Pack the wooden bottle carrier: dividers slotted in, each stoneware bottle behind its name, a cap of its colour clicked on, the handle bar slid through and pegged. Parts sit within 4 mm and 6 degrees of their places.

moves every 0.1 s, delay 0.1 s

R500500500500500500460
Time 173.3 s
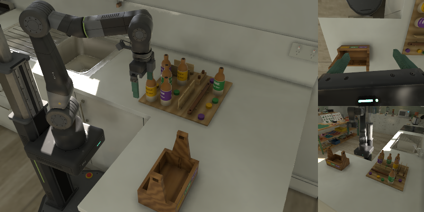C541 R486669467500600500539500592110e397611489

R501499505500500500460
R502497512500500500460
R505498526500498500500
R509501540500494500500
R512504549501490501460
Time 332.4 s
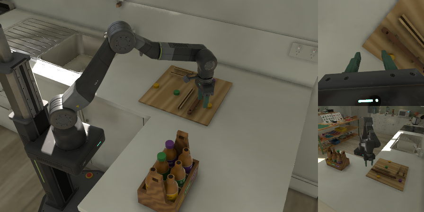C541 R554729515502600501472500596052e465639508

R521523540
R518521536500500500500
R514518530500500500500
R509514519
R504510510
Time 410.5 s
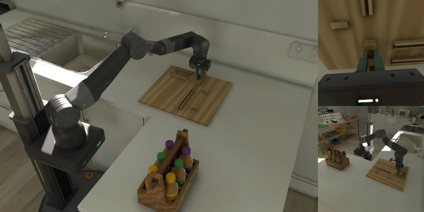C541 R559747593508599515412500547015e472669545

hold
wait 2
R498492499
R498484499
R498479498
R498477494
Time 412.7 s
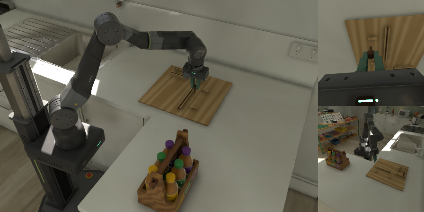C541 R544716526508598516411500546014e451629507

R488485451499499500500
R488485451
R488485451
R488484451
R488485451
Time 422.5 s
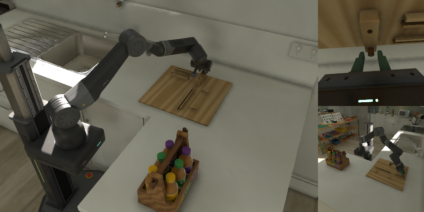C541 R566745606526580554410500544032e471662539

hold
hold
R499498499500500500468
hold
hold
hold
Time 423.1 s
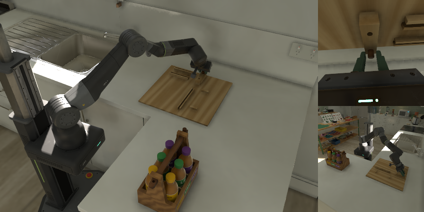C541 R566746606526580554410500544016e471662540

hold
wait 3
R499492499
R499484499
R498478496
R496478491
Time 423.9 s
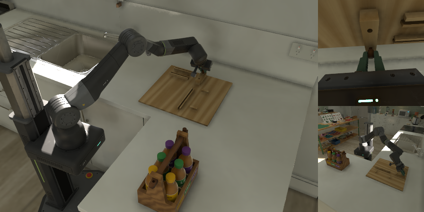C541 R566743606526580554410500544014e471661539

R491480477
R486482463
R484484454
R483485451
R483486451
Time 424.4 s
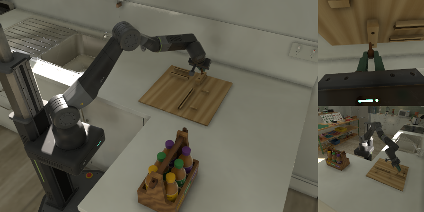C541 R562734594527579555410500544014e465648530

R483486451
R482486450
R482486450
R482487451
R483487451
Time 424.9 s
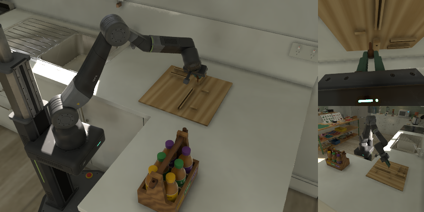C541 R552726564526579555410500544014e456634514

R483486450
R482486450
R482487451
R482486451
R482486451
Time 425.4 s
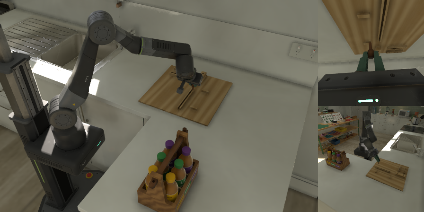C541 R543719537527579555410500544014e446625500

R481486451
R481486452500501500500
R481485452
R481484452
R480484452
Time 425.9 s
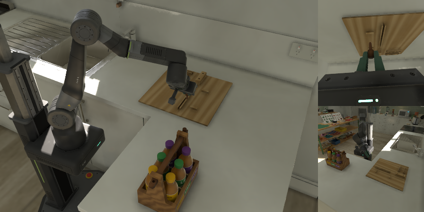C541 R533711510527579555410500545014e435619490

R480483453
R480483454
R479483454
R479482454
R480483453
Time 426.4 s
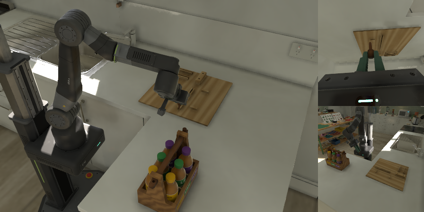C541 R522702484527579555410500545014e426616482

R482485452
R483488451
R485490451
R486492450
R486493449
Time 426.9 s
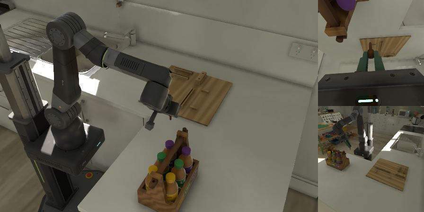C541 R512695457527579555410500545014e423616475

R487495449499501500500
R488495449
R488496449
R488497449
R488498449
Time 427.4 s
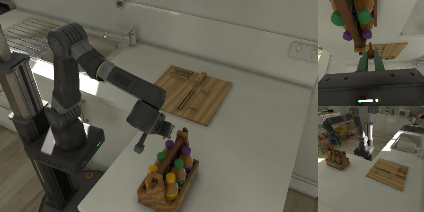C541 R506692432527580554411500545014e427619463

R489498449
R489499451
R489501453
R491502460
R493504469
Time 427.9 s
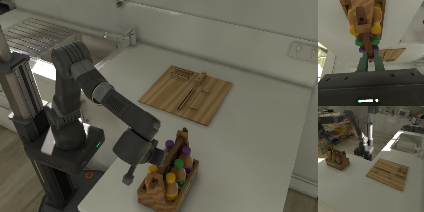C541 R500691403527580554411500545014e432627446

R496505481
R497504490
R499502497
hold
R500499502500500500500
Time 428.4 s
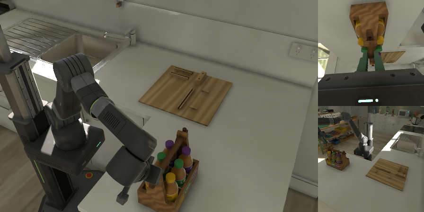C541 R497694390527580554411500545014e434632439

R499499502
hold
hold
R500499502
R501499504
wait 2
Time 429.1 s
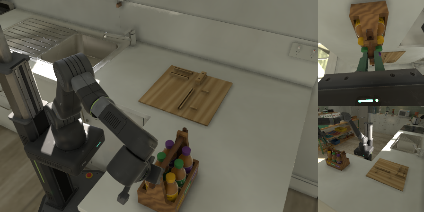C541 R497694391527580554411500545014e434632439

hold
R499506501
R498512501
R499513501
R499511501
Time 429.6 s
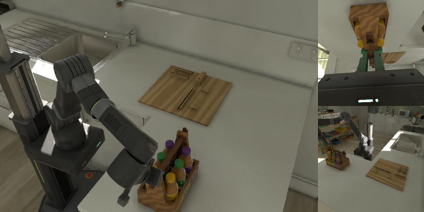C541 R497697390527580554411500545014e434632439

R499512502499501500500
R499514502
R500512501
R500509501
R499505502
